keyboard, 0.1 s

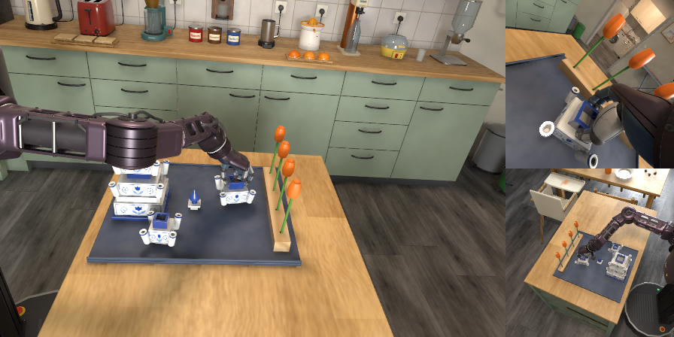R 5 594 854, 0 100 0, 97 1 24, 37, tips 13 16 104, 20 65 105, 5 65 105, -8 33 52, -17 34 46. Base. Camera 1534, 5 54 84, 100 -9 0

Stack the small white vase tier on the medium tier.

> r6 x15 little 0 0 -1
